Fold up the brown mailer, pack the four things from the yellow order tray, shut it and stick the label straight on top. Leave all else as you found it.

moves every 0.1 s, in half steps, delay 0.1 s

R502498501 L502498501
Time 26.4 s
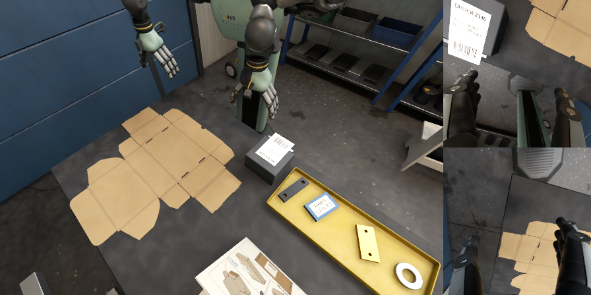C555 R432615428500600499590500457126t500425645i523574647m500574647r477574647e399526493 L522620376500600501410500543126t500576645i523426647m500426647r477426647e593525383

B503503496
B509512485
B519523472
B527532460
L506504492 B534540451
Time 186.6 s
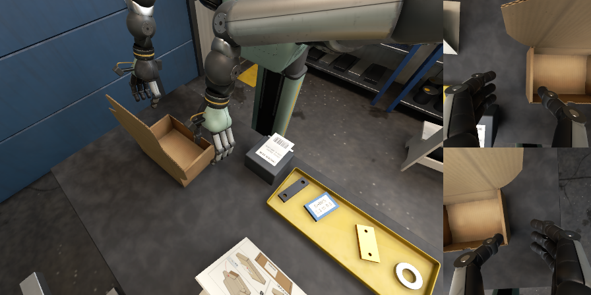C555 R430618385479595477428500569047t500467645i523531646m500532647r477531646e418528466 L486618333478595477428501570074t500546645i523455646m500454646r477455647e567528323

Lm500500501
hold
hold
B496500500
B483500500
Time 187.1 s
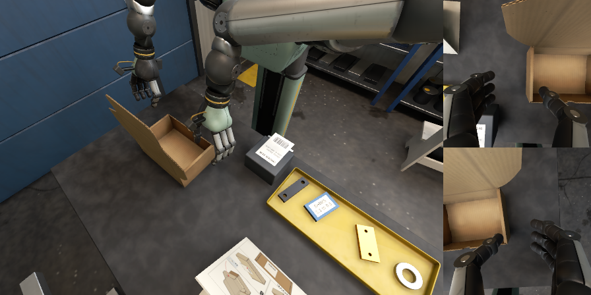C555 R430618386479595477428500569047t500467645i523531646m500532647r477531646e418528467 L486618333478595477428501570077t500548645i523454646m500453647r477454646e567528323

B468500499
B457500499
B456500499
B463500499
B478501499
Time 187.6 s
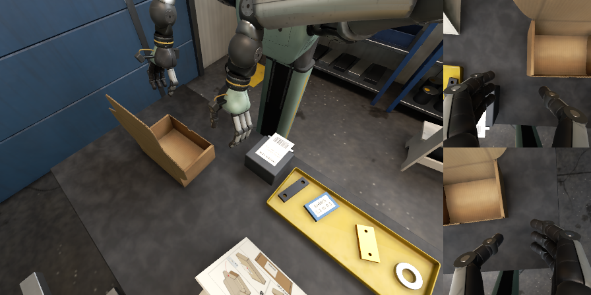C555 R445617402478595477428500570047t500467644i523531646m500532647r477531646e430528480 L500617348477594476429501570077t500548645i523454646m500453647r477454646e579528335

hold
hold
L496504495
hold
hold
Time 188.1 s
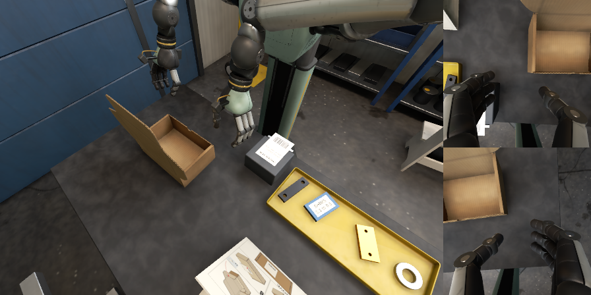C555 R445619401479595478428500570047t500467645i523531646m500532647r477531646e434528483 L501619348479595477429501570077t500548645i523454646m500453647r477454646e582528339

hold
R502498501
hold
hold
hold
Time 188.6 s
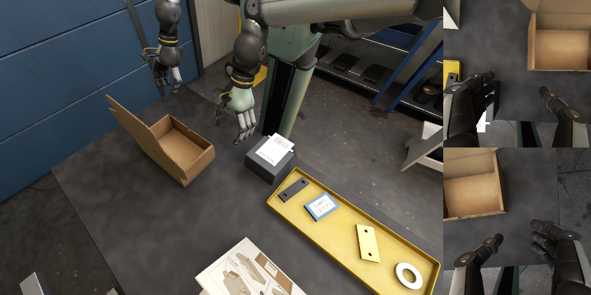C555 R446618402479595478428500570047t500467644i523531646m500532647r477531646e434528483 L502618349478595477429501570077t500548645i523454646m500453647r477454646e582528339

R445488506496498492500 L541486473511462506500e543504493
R386480508491494483500 L578476441522424511500e590500493
R362478510489494479500 L593480427525410514500e606510493
R371480508490494480500 L594490429524410511500e600528491
R419488504 L600504428523410510500e593542490
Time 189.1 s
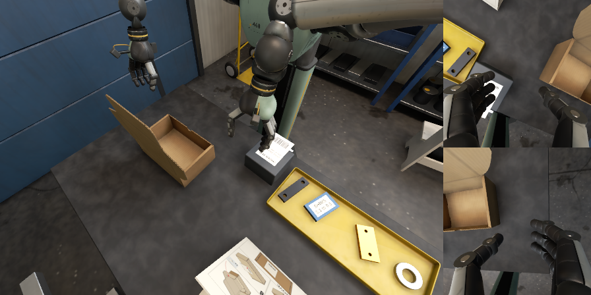C555 R422614404492595471427514567047t500467644i523531646m500532647r477531646e430534496 L517615337482596481403487523077t500548645i523454646m500453647r477454646e598529338

R474496501 L600516431521412509500e585548494
R503496500499500502500 L602524435520412507500e576548500
L603530437519410505500e569550502
R503496502 L595536444518410503500e555546504
L591544446516410502500
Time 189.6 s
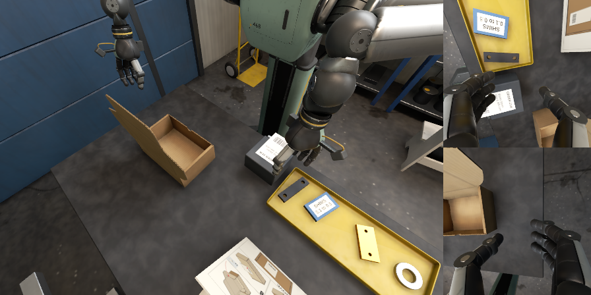C555 R416613404495595469426517565047t500467644i523531646m500532647r477531646e429537500 L544621318489599489422484439077t500548645i523454646m500453647r477454646e623542337

L583546450514408501500
L575548457514408498500
L565548464512406497500
L553546473510406497500e506516499
L540542480508408496500
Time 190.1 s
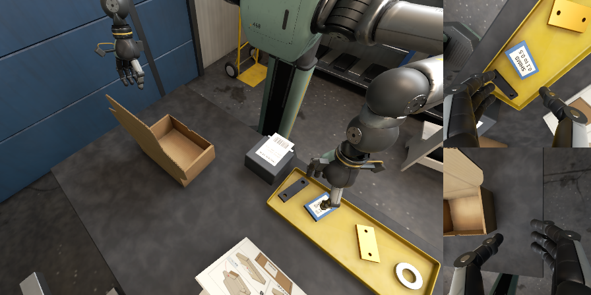C555 R416613404495595469426517566047t500467644i523531646m500532647r477531646e429537500 L565634305496600496499496400077t500548645i523454646m500453647r477454646e633554338

L529538485506414495500
L516524492505444496500
hold
hold
hold
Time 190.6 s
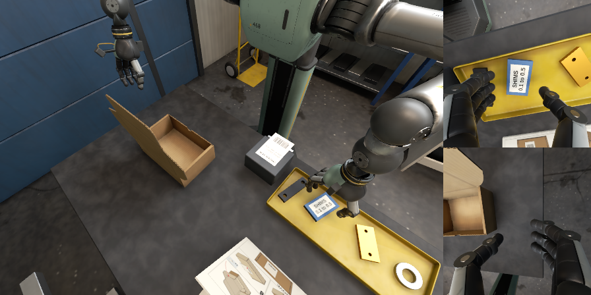C555 R416613404495595470426517566047t500467644i523531646m500532647r477531646e429537500 L570641302500600500548500412077t500548645i523454646m500453647r477454646e633557337

hold
hold
R499500502 L498498503
hold
L499498504
R500498503
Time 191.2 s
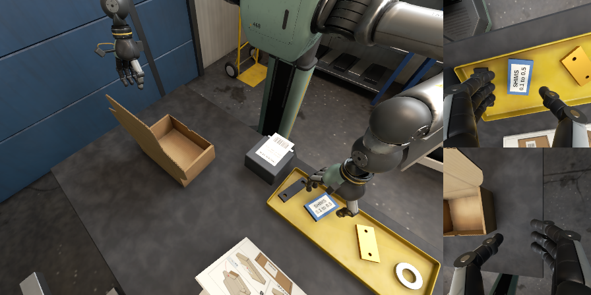C555 R416613404495595470426517566047t500467644i523531646m500532647r477531646e429537500 L570641302500600500547500412077t500548645i523454646m500453647r477454646e633557337

hold
L502504501
L500528497
L498550496
L498548496
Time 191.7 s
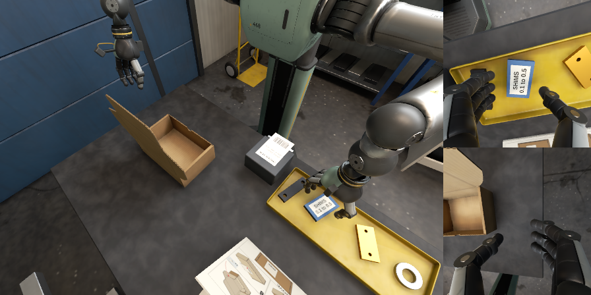C555 R416613404495595469426517566047t500467644i523531646m500532647r477531646e429537500 L570646302500600500547500412077t500548645i523454646m500453647r477454646e632557337

L500534500
L500522503
L500514503
L500506503
hold
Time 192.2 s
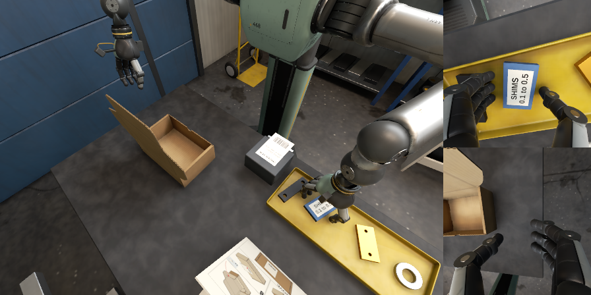C555 R416613404495595469426517566047t500467644i523531646m500532647r477531646e429537500 L569653301499600500547501412076t500548645i523454646m500454647r477454646e631560336

L502506501i500499500m500499500
hold
Lt500499500i500502500m500502500r500502500
Lt500495500i500505500m500505500r500505500
Li500506500
Lm500506500r500506500
